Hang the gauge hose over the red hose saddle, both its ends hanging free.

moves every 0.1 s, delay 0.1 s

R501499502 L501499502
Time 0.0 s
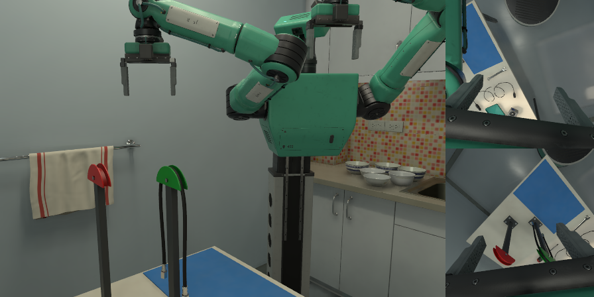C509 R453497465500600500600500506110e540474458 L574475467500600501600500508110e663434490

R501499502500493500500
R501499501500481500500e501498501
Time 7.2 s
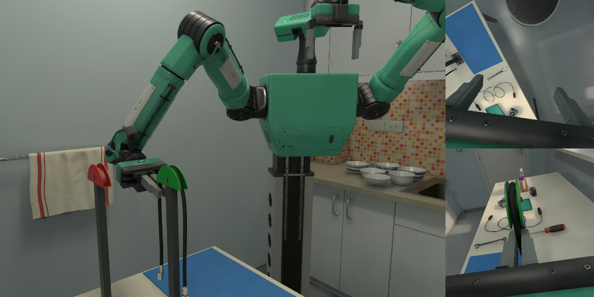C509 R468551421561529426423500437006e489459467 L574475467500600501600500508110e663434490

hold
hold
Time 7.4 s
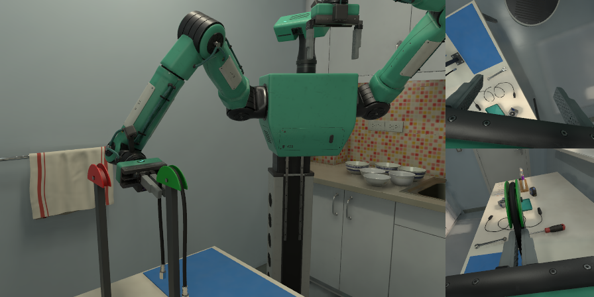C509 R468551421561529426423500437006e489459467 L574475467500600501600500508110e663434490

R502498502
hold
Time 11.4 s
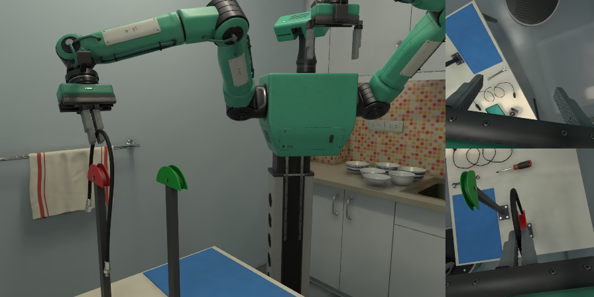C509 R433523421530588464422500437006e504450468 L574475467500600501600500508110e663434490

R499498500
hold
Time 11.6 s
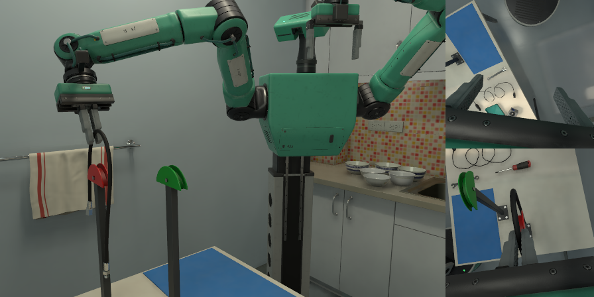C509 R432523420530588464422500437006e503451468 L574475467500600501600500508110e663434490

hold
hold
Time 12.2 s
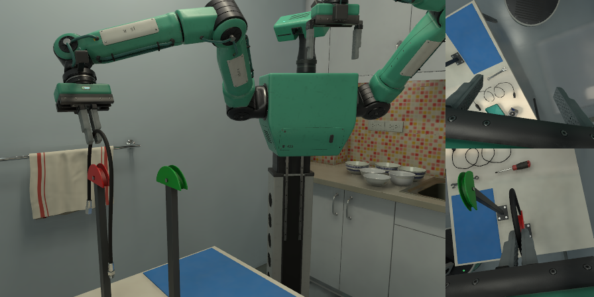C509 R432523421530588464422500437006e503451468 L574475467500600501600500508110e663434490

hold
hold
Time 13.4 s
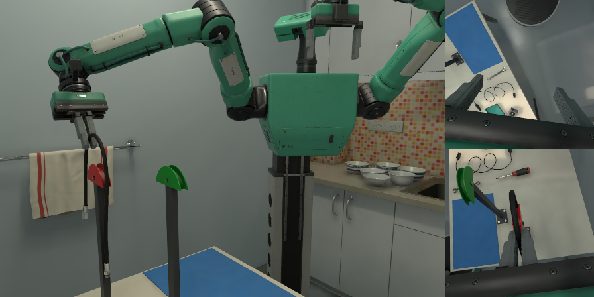C509 R427527426536582455422500437006e495450470 L574475467500600501600500508110e663434490

R491518513490500492500
R494519510490500493500
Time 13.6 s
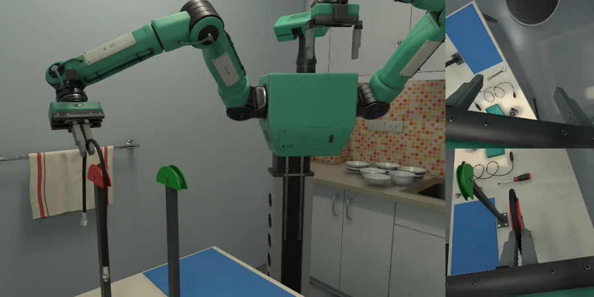C509 R425531428541575449422500437006e488450472 L574475467500600501600500508110e663434490

R496519508490500493500
R498519507490500492500
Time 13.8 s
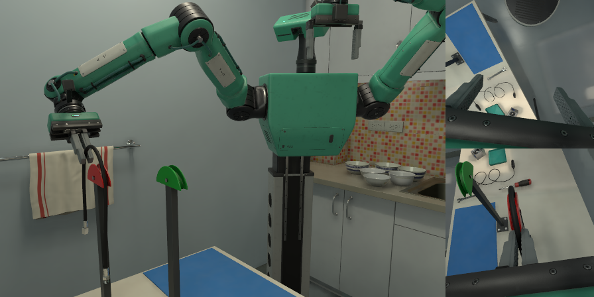C509 R423536430545569443422500437006e482452474 L574475467500600501600500508110e663434490

R500520505490500492500
R502520503490500493500
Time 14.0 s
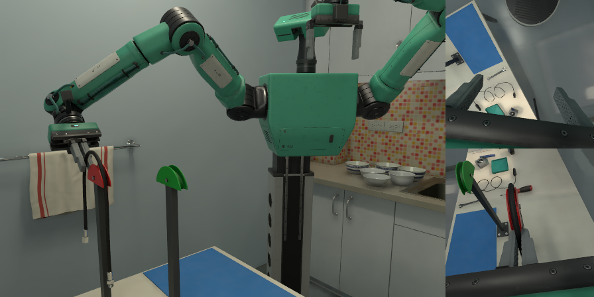C509 R423540431550561438422500437006e475454476 L574475467500600501600500508110e663434490

R504519501490500492500
R507517498490499492500
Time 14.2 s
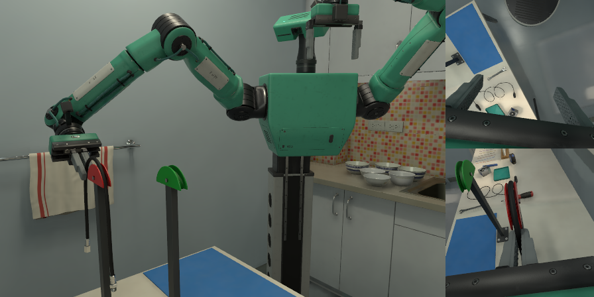C509 R423545431553553434422500437006e470457477 L574475467500600501600500508110e663434490

R508513494489499492500
R509510492489500492500
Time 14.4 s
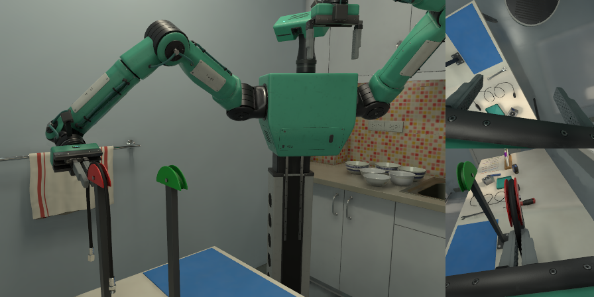C509 R425549430557544430423500437006e464461479 L574475467500600501600500508110e663434490

R509506492491501493500
R508502494494500495500e489509505
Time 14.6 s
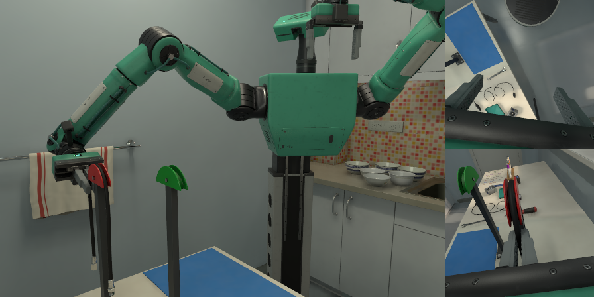C509 R426551428559535427422500437006e460465480 L574475467500600501600500508110e663434490

R505499497497500497500
R502498500499500499500
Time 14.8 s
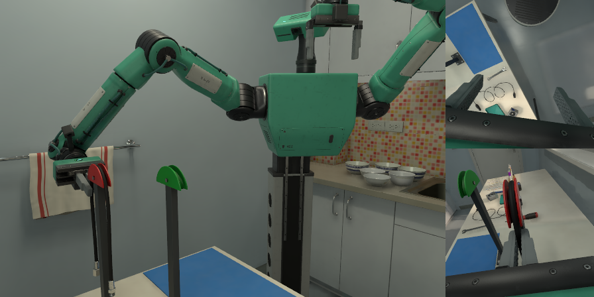C509 R428552427560530426422500437006e458466481 L574475467500600501600500508110e663434490

hold
hold
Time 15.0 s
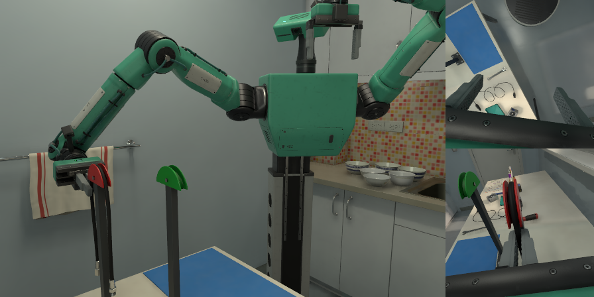C509 R428552427560529426422500437006e457466482 L574475467500600501600500508110e663434490

hold
hold
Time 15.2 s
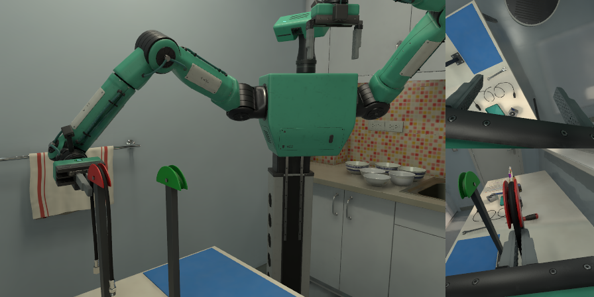C509 R428552426560529426422500437006e457466482 L574475467500600501600500508110e663434490

hold
hold
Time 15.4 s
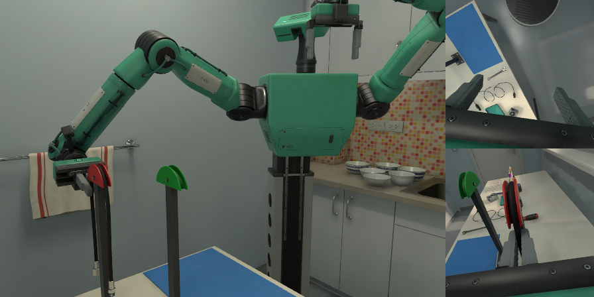C509 R428552426560529426422500437006e457466482 L574475467500600501600500508110e663435490

hold
hold
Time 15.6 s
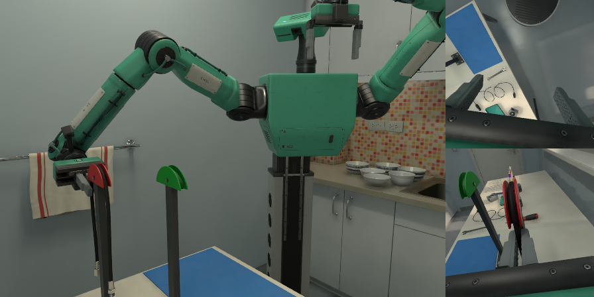C509 R428552426560529426422500437006e457466482 L574475467500600501600500508110e663435490

hold
R502499501500500500540
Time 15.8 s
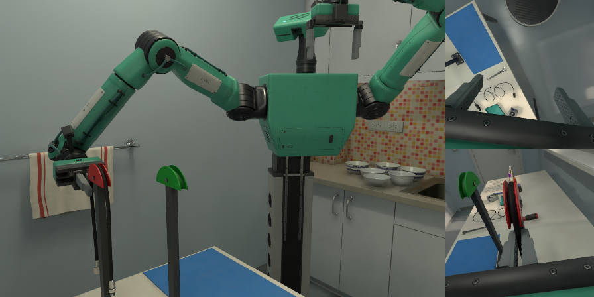C509 R428552426560529426422500437006e457466482 L574475467500600501600500508110e663435490

R502499501500500500540
R501498501500500501535
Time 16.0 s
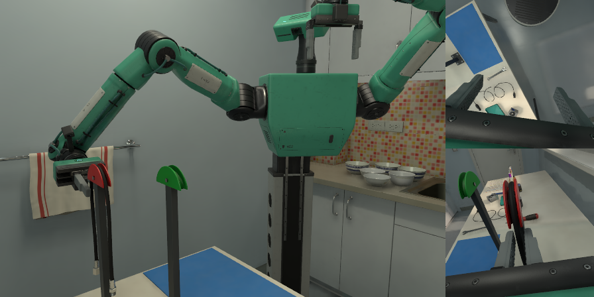C509 R428552426560529426422500437026e457466481 L574475467500600501600500508110e663435490

hold
hold
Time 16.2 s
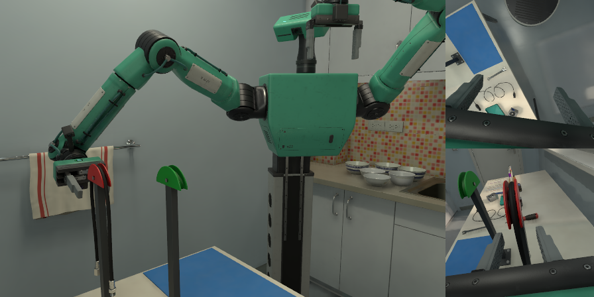C509 R428552426560530426422500437050e457466481 L574475467500600501600500508110e663435490

R498497505
R494495511500500500505
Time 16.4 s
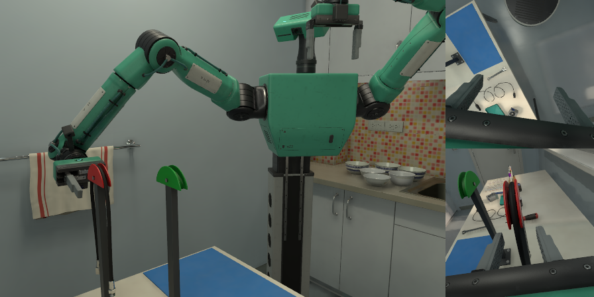C509 R428551426560530426422500437050e458466481 L574475467500600501600500508110e663434490

R488490518
R483485524499500500540
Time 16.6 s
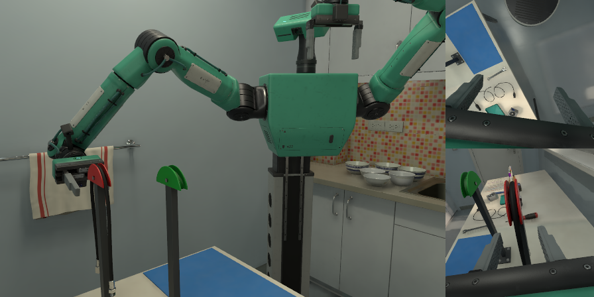C509 R426550429560530426422500437055e457466482 L574475467500600501600500508110e663434490

R480481528499500500540
R480477529500500500534
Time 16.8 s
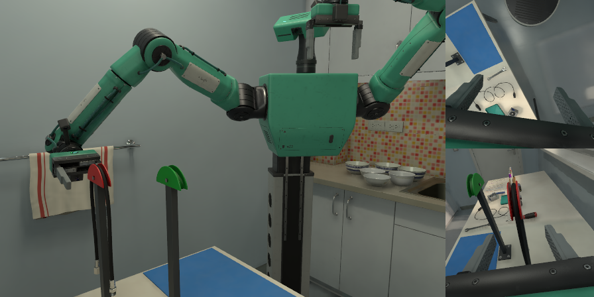C509 R421547435560529426422499437087e455465485 L574475467500600501600500508110e663434490

R482475527
R483475524e488488522
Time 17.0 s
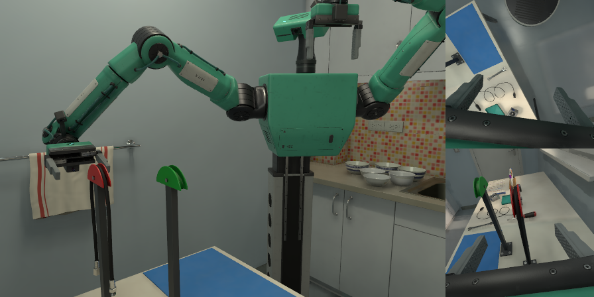C509 R416542441560530426422499437110e453463488 L574475467500600501600500508110e663434490

R487480518e488488523
R491485513e490492518
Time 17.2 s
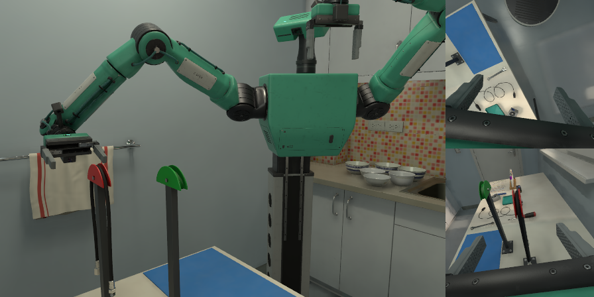C509 R413537446560530426422499437110e451459492 L575475467500600501600500508110e663435490

R496491508e494495512
hold
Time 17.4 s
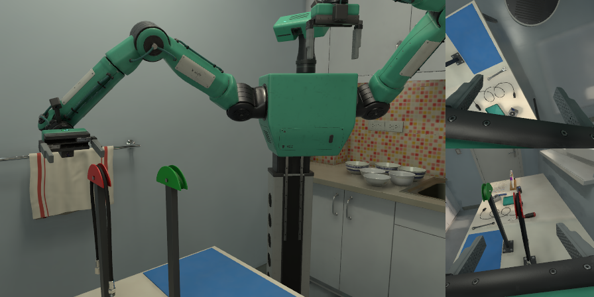C509 R411535448560530426422499437110e449457496 L574474467500600501600500508110e663435490

hold
hold
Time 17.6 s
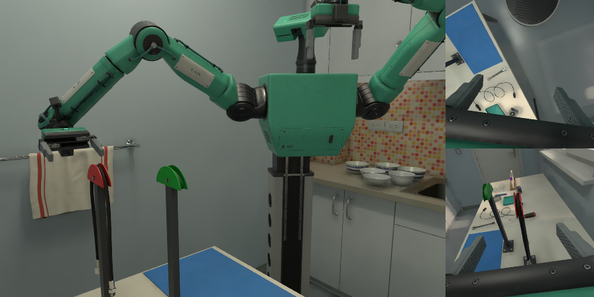C509 R411534448560530426422499437110e448456498 L574475467500600501600500508110e663435490

hold
hold
hold
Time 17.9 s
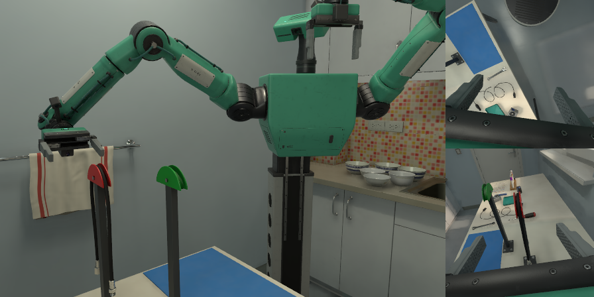C509 R411534448560530426422500437110e448456498 L574475467500600501600500508110e663435490

hold
hold
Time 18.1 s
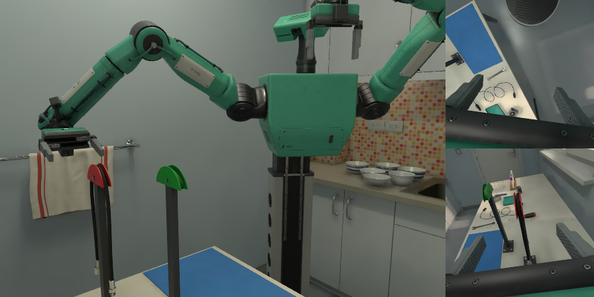C509 R411534448560530426422499437110e448456498 L574475467500600501600500508110e663435490

hold
hold
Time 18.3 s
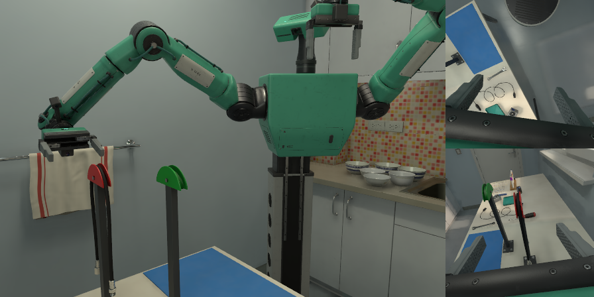C509 R411534448560530426422499437110e448456498 L574475467500600501600500508110e663435490

hold
hold
